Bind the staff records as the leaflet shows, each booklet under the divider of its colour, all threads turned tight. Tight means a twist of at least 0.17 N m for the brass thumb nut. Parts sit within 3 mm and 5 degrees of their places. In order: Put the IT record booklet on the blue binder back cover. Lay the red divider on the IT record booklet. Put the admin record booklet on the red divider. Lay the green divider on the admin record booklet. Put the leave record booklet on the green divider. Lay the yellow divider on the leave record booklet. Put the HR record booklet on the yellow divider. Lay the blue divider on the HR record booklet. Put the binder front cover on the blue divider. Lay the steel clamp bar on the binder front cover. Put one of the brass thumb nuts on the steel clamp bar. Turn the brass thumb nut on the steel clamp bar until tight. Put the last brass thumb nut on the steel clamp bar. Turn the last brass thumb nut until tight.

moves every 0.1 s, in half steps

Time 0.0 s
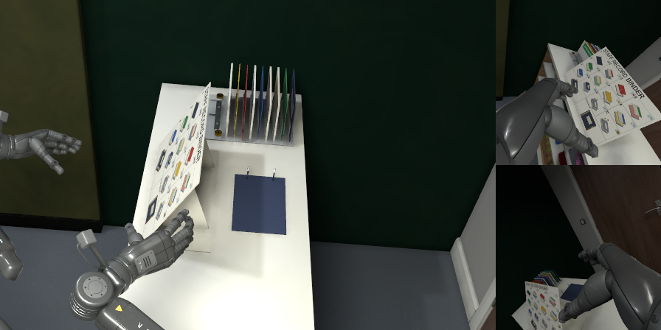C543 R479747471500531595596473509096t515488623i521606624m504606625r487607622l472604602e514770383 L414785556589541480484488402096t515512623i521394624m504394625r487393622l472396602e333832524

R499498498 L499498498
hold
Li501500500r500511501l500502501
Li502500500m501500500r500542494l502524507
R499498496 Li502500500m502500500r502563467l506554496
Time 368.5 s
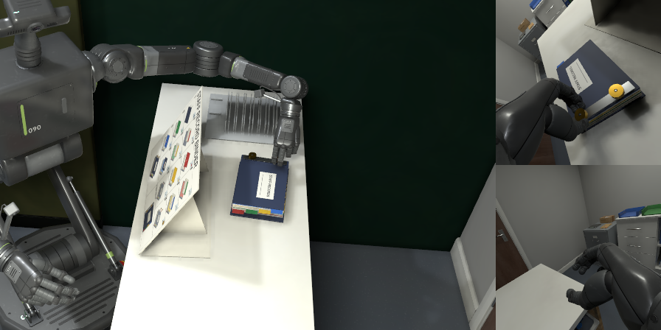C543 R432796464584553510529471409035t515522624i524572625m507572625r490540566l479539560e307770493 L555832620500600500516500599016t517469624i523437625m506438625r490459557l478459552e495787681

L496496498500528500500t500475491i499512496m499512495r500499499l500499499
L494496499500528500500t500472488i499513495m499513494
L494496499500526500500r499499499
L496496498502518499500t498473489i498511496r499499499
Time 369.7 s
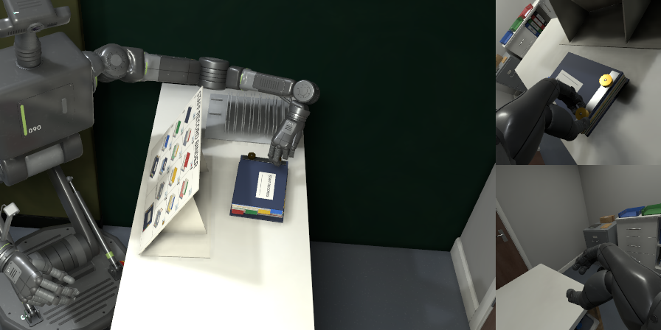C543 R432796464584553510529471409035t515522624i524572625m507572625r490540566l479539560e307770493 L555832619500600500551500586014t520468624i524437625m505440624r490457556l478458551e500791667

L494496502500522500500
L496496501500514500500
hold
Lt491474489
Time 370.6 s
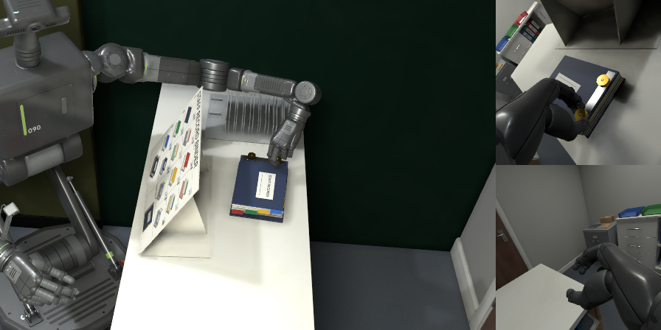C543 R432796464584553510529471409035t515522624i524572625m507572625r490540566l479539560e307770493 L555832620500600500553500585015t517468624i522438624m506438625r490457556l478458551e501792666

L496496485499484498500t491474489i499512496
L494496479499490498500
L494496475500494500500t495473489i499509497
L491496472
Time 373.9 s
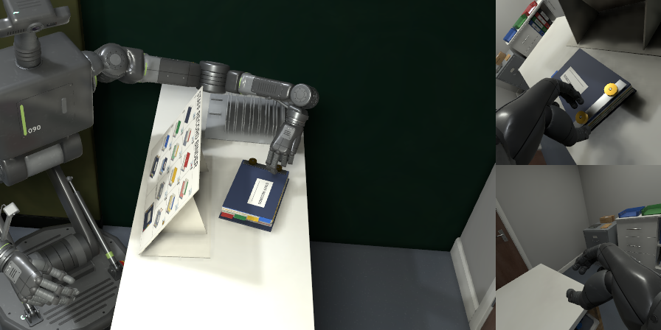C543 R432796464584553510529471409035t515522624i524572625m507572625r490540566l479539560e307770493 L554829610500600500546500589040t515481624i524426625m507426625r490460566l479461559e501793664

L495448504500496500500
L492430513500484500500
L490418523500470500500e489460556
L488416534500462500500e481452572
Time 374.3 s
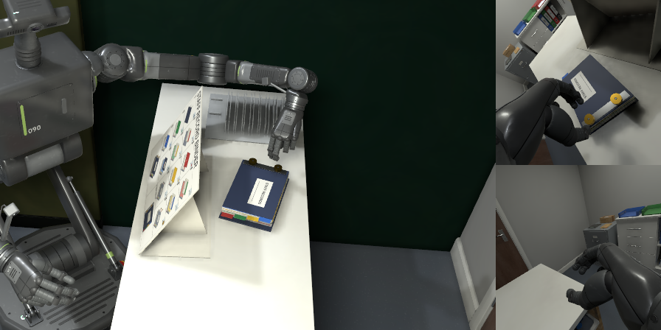C543 R432796464584553510529471409035t515522624i524572625m507572625r490540566l479539560e307770493 L553816613500600500534500594040t515481624i524426625m507426625r490460566l479461559e501788669

L486424535500460500500
L489440528500466500500
L492456519500474500500
L494476509
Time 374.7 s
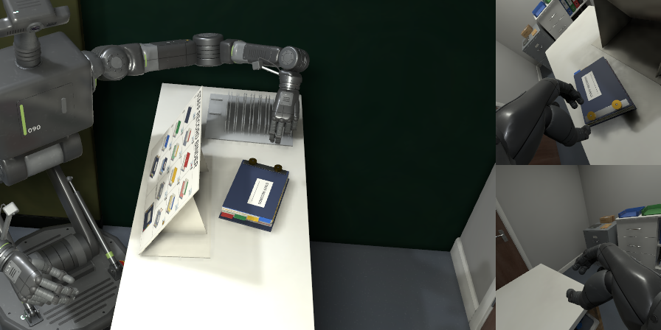C543 R431796464584553510529471409035t515522624i524572625m507572625r490540566l479539560e307770493 L551806618500600500514500599040t515481624i524426625m507426625r490460566l479461559e497779681

L498488504500494500500
L497496500
hold
hold
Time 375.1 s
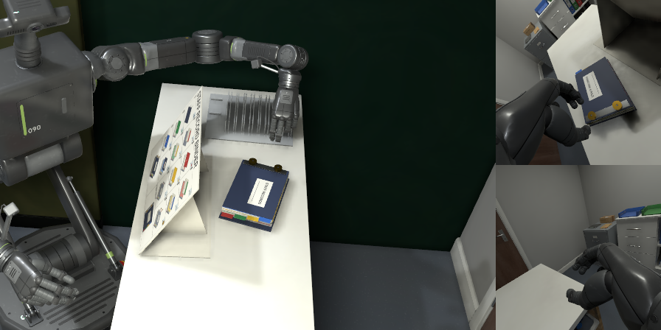C543 R432796464584553510529471409035t515522624i524572625m507572625r490540566l479539560e307770493 L551805618500600500513500599040t515481624i524426625m507426625r490460566l479461559e496777683

hold
hold
hold
hold
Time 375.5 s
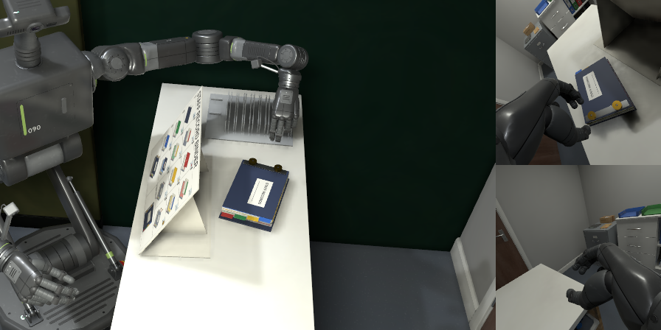C543 R432796464584553510529471409035t515522624i524572625m507572625r490540566l479539560e307770493 L551805619500600500513500599040t515481624i524426625m507426625r490460566l479461559e496777683

hold
hold
hold
hold
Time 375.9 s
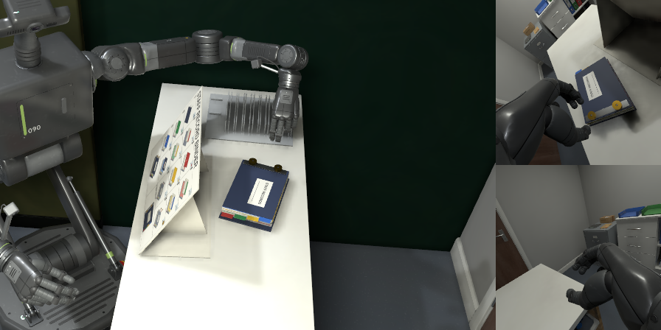C543 R432796464584553510529471409035t515522624i524572625m507572625r490540566l479539560e307770493 L551805619500600500513500599040t515481624i524426625m507426625r490460566l479461559e496777683

done
